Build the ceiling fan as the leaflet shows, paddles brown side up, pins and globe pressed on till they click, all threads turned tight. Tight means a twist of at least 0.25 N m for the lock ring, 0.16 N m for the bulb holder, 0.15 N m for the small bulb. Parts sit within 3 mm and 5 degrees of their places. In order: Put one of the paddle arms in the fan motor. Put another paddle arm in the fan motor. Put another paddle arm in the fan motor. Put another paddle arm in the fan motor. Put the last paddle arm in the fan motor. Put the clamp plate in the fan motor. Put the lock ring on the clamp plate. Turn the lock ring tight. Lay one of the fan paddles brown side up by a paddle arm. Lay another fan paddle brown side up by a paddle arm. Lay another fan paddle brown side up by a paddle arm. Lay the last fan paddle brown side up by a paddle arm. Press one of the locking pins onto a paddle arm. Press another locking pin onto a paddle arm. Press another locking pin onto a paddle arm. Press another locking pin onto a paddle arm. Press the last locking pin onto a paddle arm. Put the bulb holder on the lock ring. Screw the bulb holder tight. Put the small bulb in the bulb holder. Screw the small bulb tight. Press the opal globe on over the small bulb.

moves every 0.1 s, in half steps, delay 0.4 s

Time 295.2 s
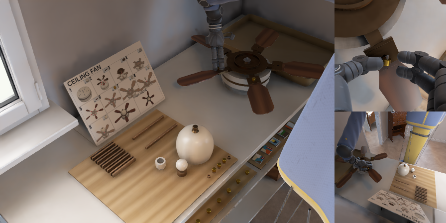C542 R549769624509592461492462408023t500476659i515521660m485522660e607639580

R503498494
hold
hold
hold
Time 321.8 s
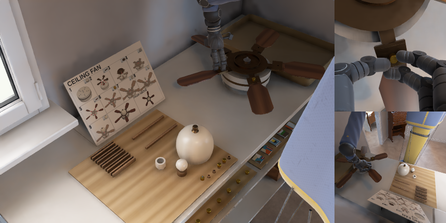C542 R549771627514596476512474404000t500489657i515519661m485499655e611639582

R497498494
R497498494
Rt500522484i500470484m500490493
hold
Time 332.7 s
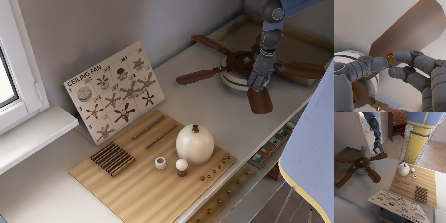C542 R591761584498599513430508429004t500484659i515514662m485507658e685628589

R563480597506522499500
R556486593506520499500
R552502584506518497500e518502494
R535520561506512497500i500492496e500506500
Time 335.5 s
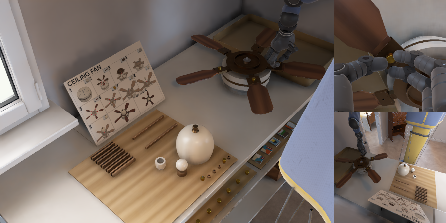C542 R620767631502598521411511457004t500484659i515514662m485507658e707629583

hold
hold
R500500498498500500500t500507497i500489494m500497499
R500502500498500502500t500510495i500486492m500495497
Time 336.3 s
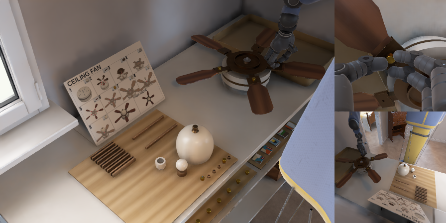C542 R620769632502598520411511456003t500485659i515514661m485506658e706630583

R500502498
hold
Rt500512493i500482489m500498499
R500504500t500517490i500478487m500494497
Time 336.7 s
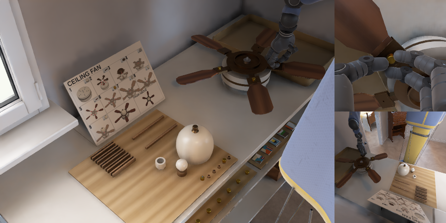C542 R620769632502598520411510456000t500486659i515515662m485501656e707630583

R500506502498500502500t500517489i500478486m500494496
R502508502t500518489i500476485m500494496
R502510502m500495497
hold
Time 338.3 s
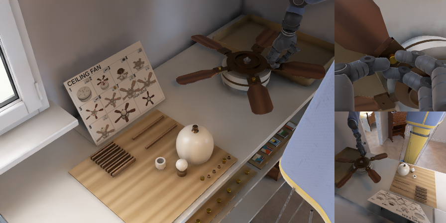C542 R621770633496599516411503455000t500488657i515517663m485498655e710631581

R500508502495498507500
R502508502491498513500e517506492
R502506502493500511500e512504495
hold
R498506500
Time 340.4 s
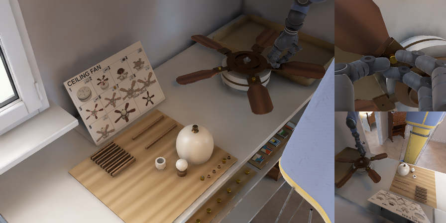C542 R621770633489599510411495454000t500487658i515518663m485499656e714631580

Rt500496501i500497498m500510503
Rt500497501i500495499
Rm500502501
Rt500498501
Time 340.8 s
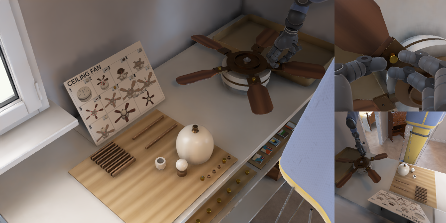C542 R621770633489599510411495455013t500481658i515524662m485509657e714631580

hold
Rm500501500
hold
R499486494
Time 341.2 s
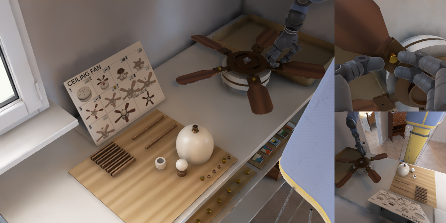C542 R621770633489599510411495455019t500478658i515521660m485519660e714631580

R497468488
R487450471500496500500t500501500
R473444444500490498500
R455456420498484496500e487480507
R439482401498478496500
R432502393498474496500
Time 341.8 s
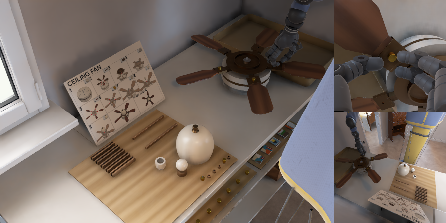C542 R621767633489599510411494455021t500477659i515521660m485520660e715630579

R432510390496472496500e453512518
R432510390496472496500e444508521
R432510390498474496500e438510522
R432508390498474496500e434510522
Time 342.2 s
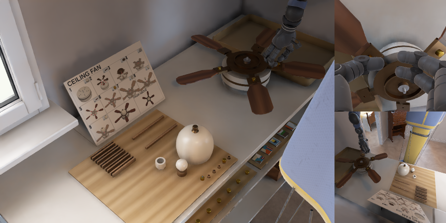C542 R612759617489599509417496445020t500478659i515521660m485520660e714626580

R432506392498474496500e426514521
R434508391498474496500e421518519
R432508392498474498500e417514517
R432508390498474496500e407518516
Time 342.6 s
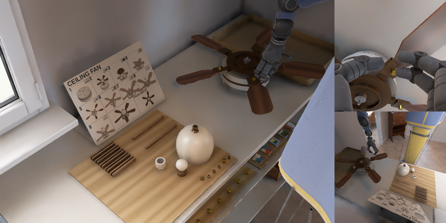C542 R597762593491599505430497429020t500478659i515521660m485520660e702628585

R432508392498474496500e397522511
R432510390498474496500e392522507
R434508389500474496500e388518504
R434508389500474496500e383520498
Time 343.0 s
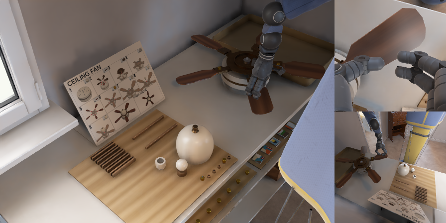C542 R582765569492600502445498416020t500478659i515521660m485520660e683631589

R434508391500474496500e383522492
R432508390500474496500e376524485
R434510391500474496500e373526475
R437522397500474498500e379532466
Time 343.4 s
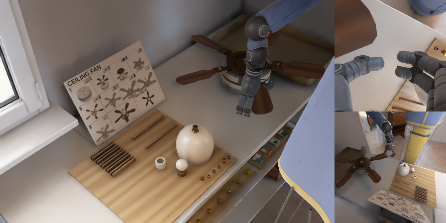C542 R568767545495600501463499407020t500478659i515521660m485520660e657635591

R444540411500478498500
R458562429500484498500
R474574456500490500500
R488572477500494500500
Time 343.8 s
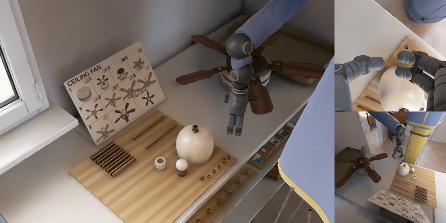C542 R553770522498600500483499402020t500478659i515521660m485520660e628640587

R495556490e493536489
R500532496e499520494
R500512496
hold
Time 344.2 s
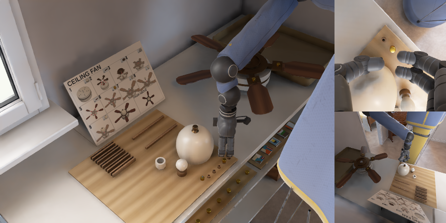C542 R544782507500600500496500400020t500478659i515521660m485520660e609651579

hold
hold
R500510500
R498522500502500502500
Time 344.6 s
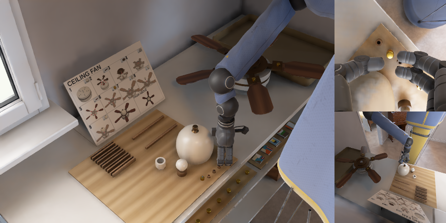C542 R543791506500600500497500400020t500478659i515521660m485520660e608657577

R498522500
R500516498
hold
hold
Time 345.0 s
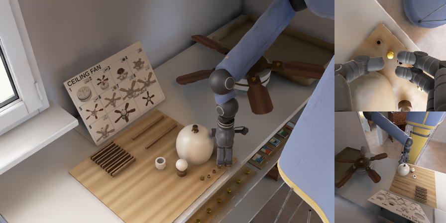C542 R543793506500600500496500400020t500478659i515521660m485520660e608658577

Rt500504500i500496500m500496500
Rt500505500i500495500m500495500
Ri500495500
Rt500504500i500495500m500495500
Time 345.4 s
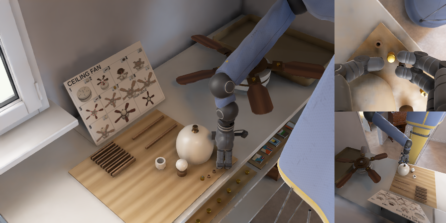C542 R543796506499600501497501400020t500478659i515521660m485520660e608660576

Rt500503500i500495500m500495500
Rt500503500i500499500m500495500
Rt500499500m500495500
R500500498i500500499m500495500
Rt500501499i500498499m500500499
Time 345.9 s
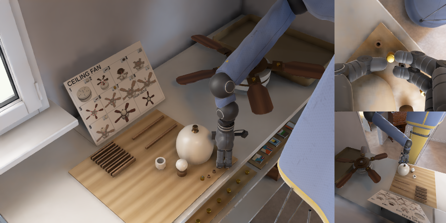C542 R543796506499600501497501400010t500483659i515515660m485515660e608660576

Rt500503498i500497499m500500499
hold
Rt500502499
hold
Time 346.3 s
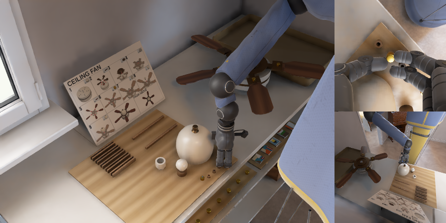C542 R543796506499600501497501400006t500484659i515515660m485510660e608660576

hold
R500476498
R500450500500502500500
R501422516500504498500e514440523
R505406540498510498500t500503499i500496498
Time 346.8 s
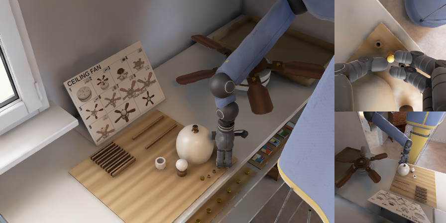C542 R543796506499600501497501400005t500484658i515515660m485509659e608660576

R508418574498518498500
R513442605496524498500i500495498m500499500
R515464623496526498500t500504498e591458532
R515474629496528498500i500494497m500498499e589466526
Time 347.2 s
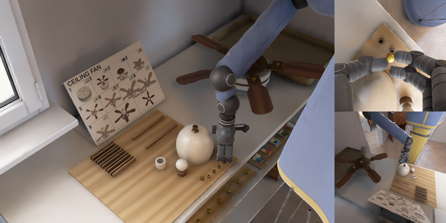C542 R543786508499600500495500400005t500484658i515515661m485509659e610653578

R515478629496530498500e580474519
R515480629496530498500t500505497i500493497e578480515
R515480629496528500500e571480512
R517482627496528500500
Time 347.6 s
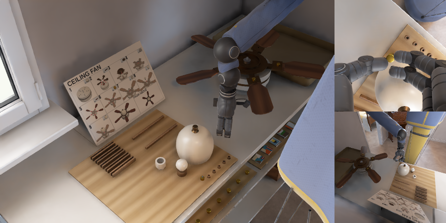C542 R545774525500600498481498402005t500485659i515515661m485509659e626641586

R517480625496528500500
R515480629498530500500
R515480629498530500500
R515480627498528500500e520488502
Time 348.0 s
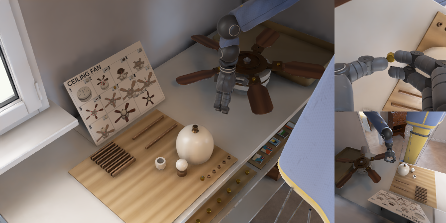C542 R549769558500600494458494410004t500485659i515515661m485507658e643636590

R515480627498528502500
R515478627498528502500
R519478629496530502500
R517480625498530502500
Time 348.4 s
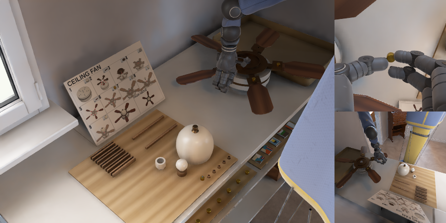C542 R552766583498600491441491420004t500485658i515515661m485507658e653634591

R515482625498528502500e474504498
R515480627498528502500e460500498
R515478627498528502500
R515480623500528502500
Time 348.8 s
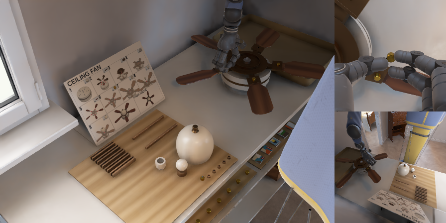C542 R556762612494599488425488435004t500485658i515515661m485507658e655632591

R514486615500528502500
R513492603500526502500e396512485
R505510578502518502500e388524480
R497530553502512502500e387558468
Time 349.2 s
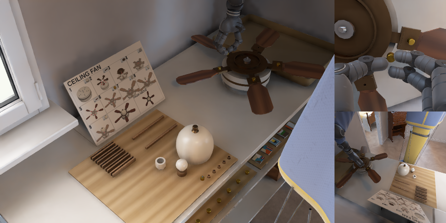C542 R560757644489598486412484456004t500485658i515515661m485507658e649632591

R494546521502508500500e407570468
R492542501t500504499i500492496
R495522492
R501508488
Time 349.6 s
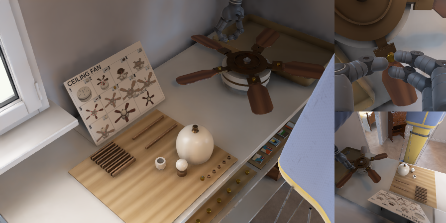C542 R563757668484598486406481473004t500485658i515515661m485507658e630635588

R501498490
hold
R501496490
R505480493
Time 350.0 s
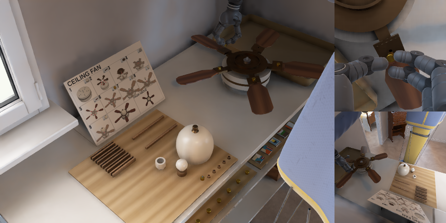C542 R562765672484598487405481476004t500485659i515515661m485507658e619644584

R514458497502498500500
R546444502506486497500
R583438505510470495500
R605440505514460495500
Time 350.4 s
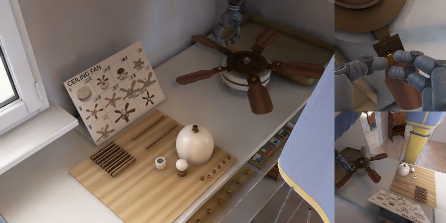C542 R561766671484598487405481476004t500485660i515515661m485507658e619644584

R609446503514456495500
R613452502513454493500
R610456500513454493500
R610460498513452493500
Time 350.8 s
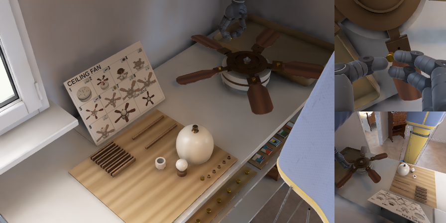C542 R571755673487599490408485464004t500485660i515515661m485507658e635633589

R612464496513450491500e592476494
R612466496513450491500e593488490
R606468499511450491500e585484487
R599470505511448491500e577494485
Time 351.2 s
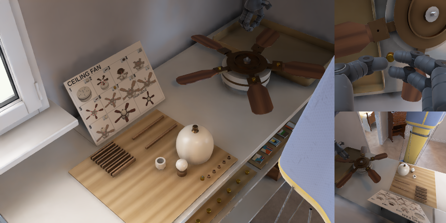C542 R595745675493600498425494434004t500485660i515515661m485507658e661618591

R589474510513446491500e571496484
R580480517515446491500e559494485
R569482528515446491500e547508488
R553490537515446489500e528516494
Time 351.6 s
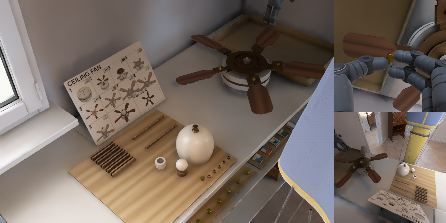C542 R620739675499600507456506411004t500485660i515515661m485507658e684611589

R543494550517446488500
R524498564517446488500e494516503
R512504573519448488500e483528508
R499512582521448486500e465534513
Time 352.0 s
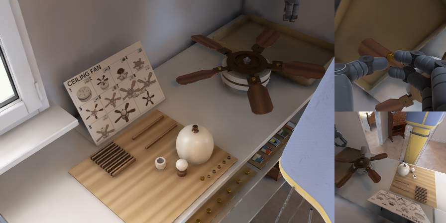C542 R638735680500598517496517402004t500485660i515515661m485507658e700609585

R492516587523448486500e455538516
R486526590523450484500e447552519
R484534588523452484500
R482554574521458486500
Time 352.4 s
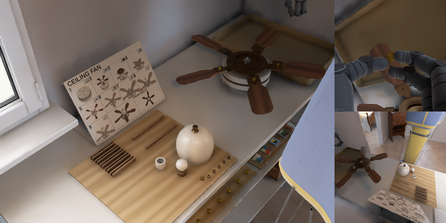C542 R645735695499596529537527411004t500485660i515515661m485507658e702611584

R487572557519464488500e437582514
R493588535515478491500e446598505
R497590514510490495500
R498576500
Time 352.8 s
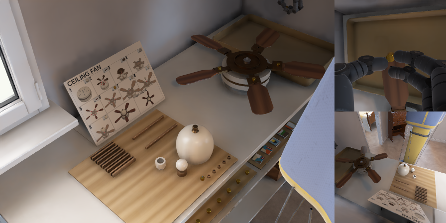C542 R643742715497591542570532437004t500485660i515515661m485507658e691620588

R498552496
R495526494
hold
hold
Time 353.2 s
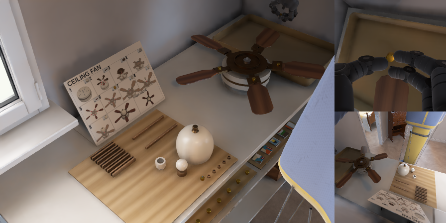C542 R641760725495587549583531454004t500485660i515515661m485507658e680635589

hold
R497510494
R493524493500500502500
R491530491
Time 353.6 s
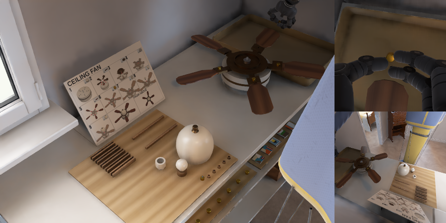C542 R641768725495587550583532454004t500485660i515515661m485507658e678641589

R491524491
R491514489
R493506487
R495498486
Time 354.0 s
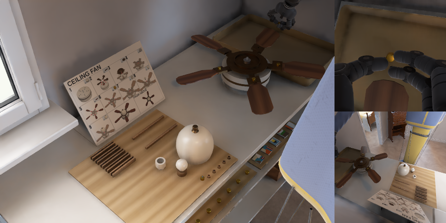C542 R640770725494587550583532454004t500485660i515515661m485507658e676643588

R495494488
R495492490
R495494490
R497494490t500505497m500499500
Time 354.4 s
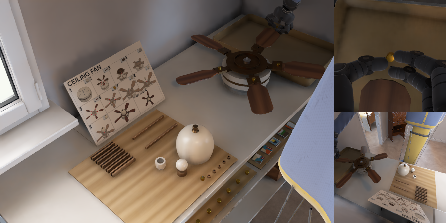C542 R638776723494587550583532454004t500485660i515515661m485507658e675646588

R497492490
hold
R497494494
R500494498
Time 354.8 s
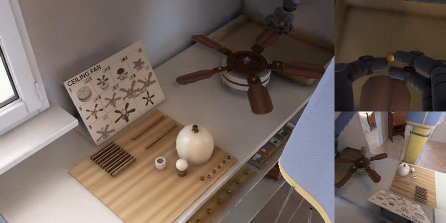C542 R637775722494587550583532454004t500485660i515515661m485507658e677645588

R504494504
R507492507
R509490507
R508480503
